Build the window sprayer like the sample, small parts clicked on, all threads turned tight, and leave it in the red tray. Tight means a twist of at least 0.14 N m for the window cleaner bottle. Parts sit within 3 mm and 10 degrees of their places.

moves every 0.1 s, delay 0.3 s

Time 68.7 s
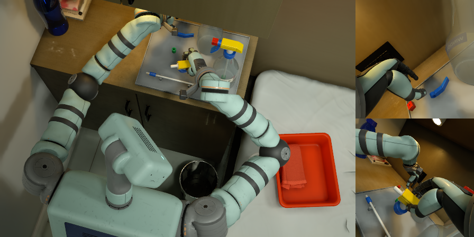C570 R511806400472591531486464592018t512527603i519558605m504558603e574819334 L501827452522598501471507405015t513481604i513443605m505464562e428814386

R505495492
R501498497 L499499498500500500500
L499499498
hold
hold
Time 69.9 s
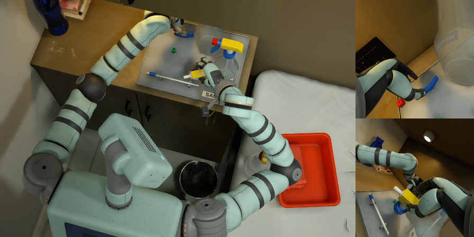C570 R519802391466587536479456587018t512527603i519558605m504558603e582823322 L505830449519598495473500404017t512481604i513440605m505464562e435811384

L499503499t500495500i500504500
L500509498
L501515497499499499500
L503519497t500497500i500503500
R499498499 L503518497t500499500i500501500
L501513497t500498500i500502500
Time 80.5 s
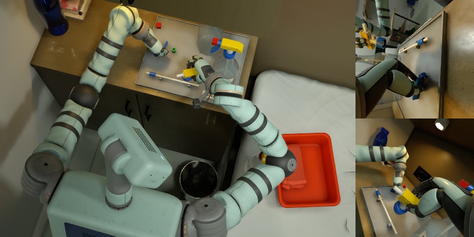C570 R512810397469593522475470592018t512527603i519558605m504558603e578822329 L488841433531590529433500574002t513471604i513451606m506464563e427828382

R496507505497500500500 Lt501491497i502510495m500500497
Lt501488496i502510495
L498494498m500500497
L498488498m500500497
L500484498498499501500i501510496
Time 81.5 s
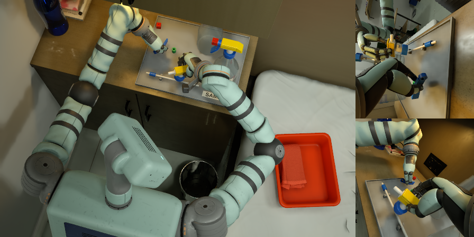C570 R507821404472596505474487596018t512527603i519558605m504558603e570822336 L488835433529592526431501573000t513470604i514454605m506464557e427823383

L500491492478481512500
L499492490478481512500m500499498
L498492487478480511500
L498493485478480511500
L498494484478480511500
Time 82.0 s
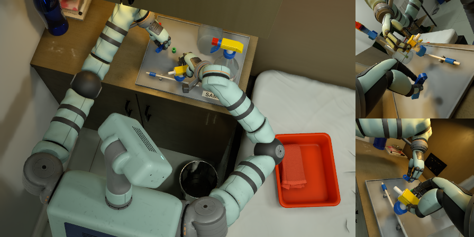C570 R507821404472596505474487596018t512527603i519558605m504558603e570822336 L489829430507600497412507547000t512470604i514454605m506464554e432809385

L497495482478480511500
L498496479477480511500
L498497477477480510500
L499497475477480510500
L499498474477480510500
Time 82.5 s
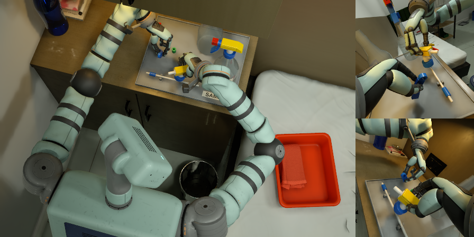C570 R507821404472596505474487596018t512527603i519558605m504558603e570822336 L489826421495589455400498508000t512470604i514454605m506463553e431808386

L500499474478481510500e484524498
L501499476481483509500
R500498499 L501499481485487506500
L500499486490491504500
L500499492495496502500
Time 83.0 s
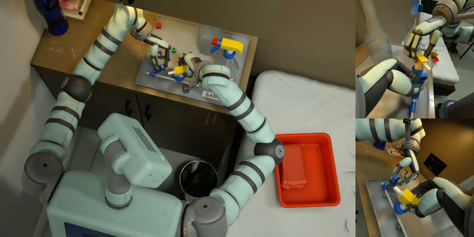C570 R507821404472596505474487596018t512527603i519558605m504558603e571822336 L489825407503562422406475476000t512469604i514454605m506463553e421821385

L500499497498499500500
hold
hold
L499498499
hold
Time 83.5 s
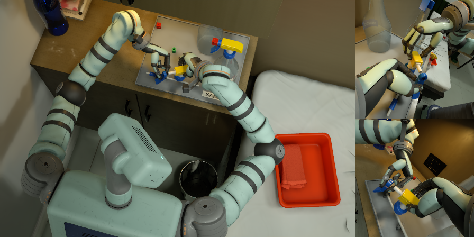C570 R507821404472596505474487596018t512527603i519558605m504558603e571822336 L490825401511549414412464468000t512469604i514454605m506463553e416826385

R500498498
hold
Lt503489497
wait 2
L501499499501499503500
L503499499501498506500
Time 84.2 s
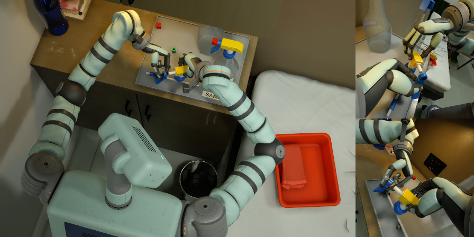C570 R507821404472596505474487596018t512527603i519558605m504558603e571822336 L490825401512549413412464468000t513470604i514454605m506463553e416826385

L504499499501498505500
L505499500501499503500
L506500501
L507500501
L506500501
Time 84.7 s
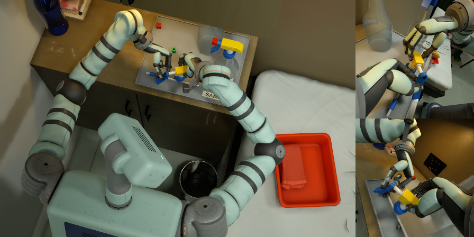C570 R507821404472596505474487596018t512527603i519558605m504558603e571822336 L491825401510550414415459466000t514469604i514454605m506463553e417824385

L505499501
L503499500
hold
hold
Lt501489496
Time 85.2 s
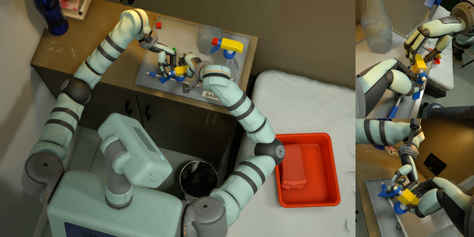C570 R507821404472596505474487596018t512527603i519558605m504558603e571822336 L495826402510551414416458466000t514469604i514454605m506463553e421823385

Lt500492497i501508497
L499498499t500497499i500503499
L499498500t500501500i500499500
Lt501501500i500499500
L499497499t501502500i500498500
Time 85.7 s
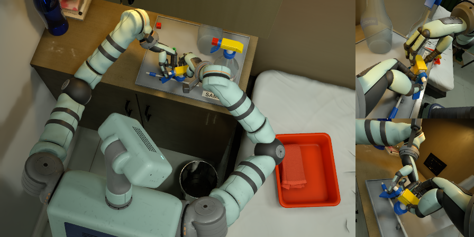C570 R507821404472596505474487596018t512527603i519558605m504558603e571822336 L495826403510551414416458466000t513470604i514454605m506463553e421823385

L498496502t501502500i500498500
L498494505t500503500i499497500
L498492509t500502500m500500502
L497490513t499501500i499498500m500500503
L497490511i500498500
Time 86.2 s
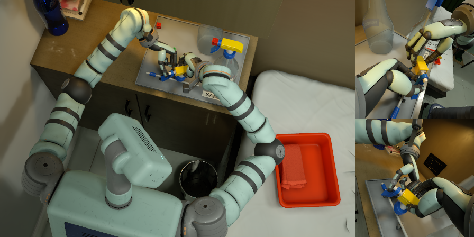C570 R507821404472596505474487596018t512527603i519558605m504558603e571822336 L495825404510551414416458466003t514472604i513451605m506463553e422822385

L497493507m500501506
L498496503m500500504
L499497500m499499503
Lm499500502
Lm500500502
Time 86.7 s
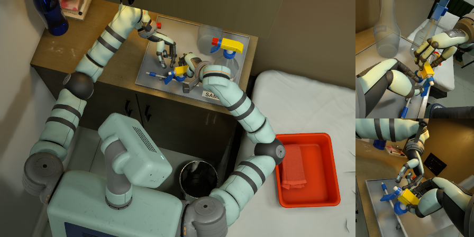C570 R507821404472596505474487596018t512527603i519558605m504558603e571822336 L494822410510551414416458466006t513474604i513448605m506463558e424815386

Lt500501500i502499500m500503499
Lm500500503
hold
Li502500500m499499503
Lm499499503
Lm500499503
Li502500500m500499503
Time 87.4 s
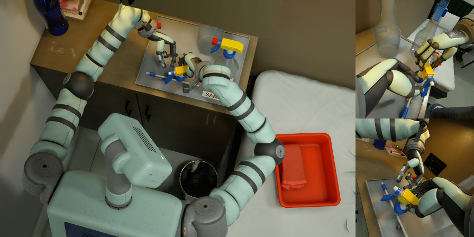C570 R507821404472596505474487596018t512527603i519558605m504558603e571822336 L494822410510551414416458466007t513475604i515447605m505464562e425814386

Li501500500m500499503
Lm500499503
Lm500499503
Lm500498503
Lm500498503
Lm500498503
R499497499 Lm500498503
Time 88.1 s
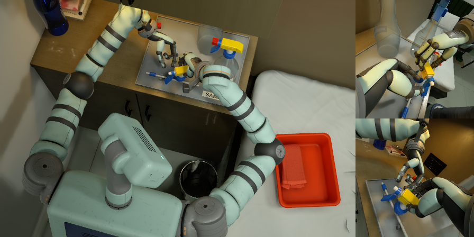C570 R507821404472596505474487596018t512527603i519558605m504558603e571822336 L494822410510551414416458466008t513475604i518447605m505462569e425814386

R496496498499502504500 L498495498504501498500m500498503
R493496497498503509500 L496491497509503496500m500498503
R489496497498505516500 L494488495514505493500m500499503
R486497497497507523500 L492485494519506490500e493510499
R484501496496507527500 L491484494523507489500m500500502
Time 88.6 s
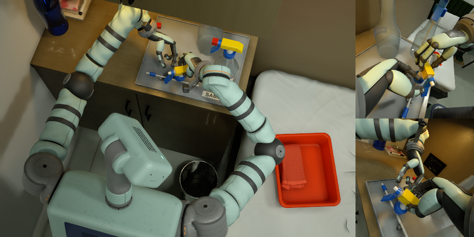C570 R507821404469595505476487596018t512527603i519558605m504558603e571822336 L494821410510553416415460465010t513475604i517447605m505459573e424815386

R483505496495507529500 L490485493526509489500m500500502
R483509498494507529500 L489488491527510489500
R483512498493506529500e479544485 L489492491526509490500m500500502
R484517498493505528500 L488496491526510491500
R486520498493505525500 L487499490526511492500m500500502e497523492
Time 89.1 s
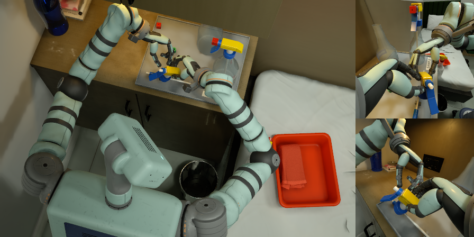C570 R498821402432573505493488599018t512527603i519558605m504558603e568835331 L490815408513580441406490467010t513475604i517447605m505458577e418820386

R489520498494503519500 L487503489524511493500m500500502e499524490
R492519498496502512500 L488506488521510495500e497523490
R496514498498501506500 L490506491516508497500m500500502e497517492
R498509499 L493505493511506499500e499512494
L496503496505503500500m500500502
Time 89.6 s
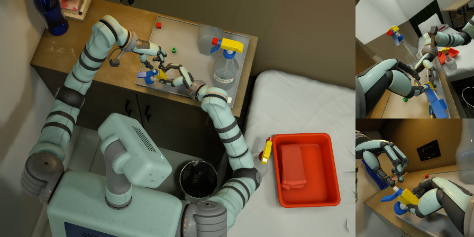C570 R489830402406534505506501600018t512527603i519558605m504558603e557856321 L484815404521596483402519488010t513475604i517447605m505458580e414832383

R500500499 L499500498501501500500m500500502
hold
Lm500500502
R500500499500500500500
Lm500500502
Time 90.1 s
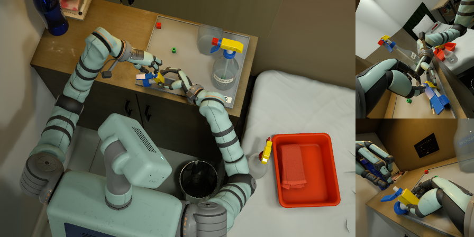C570 R488834402404529505506503600018t512527603i520558605m504558603e554860318 L481818402523597499403523501010t513475604i517447605m504458583e413838380

R499499499
L500499500m500499502
Lm500499502
hold
Lm500500502
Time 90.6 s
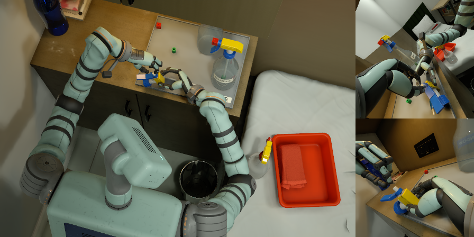C570 R488834401404528505507503600018t512527603i520558605m504558603e554860318 L481818402523597499403523501010t513475604i517447605m504458586e413838380

hold
Lm500502501
Lm500499502
hold
Lm500498502
Lm500499502
hold
Lm500499502
hold
Lm500499502
hold
Lm500499502
hold
Lm500499502
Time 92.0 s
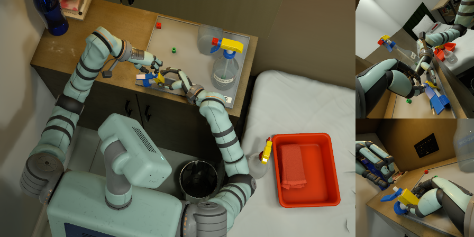C570 R488834401404528505506503600018t512527603i520558605m504558603e554860318 L481818402523597499403523501012t513475604i517447605m504454595e413838380

hold
Lm500499502
hold
Lm499499502
hold
Lm500499502
hold
Lm500499502
hold
Lm500499502
Lm500499502
Lm500498502
hold
Lm500498502
hold
Lm500498501
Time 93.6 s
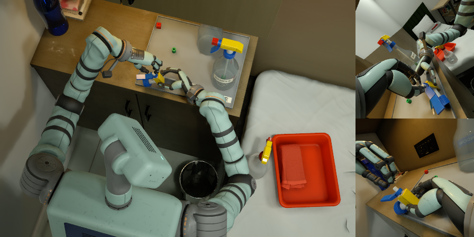C570 R488834401404528505506503600018t512527603i520558605m504558603e554860318 L481818402523597499403523501014t513475604i517447605m504449603e413838380

Lm500498501
Lm500499501
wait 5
L492501495
L485503490501500501500
L480504487
L478505486501501501500
L478505487
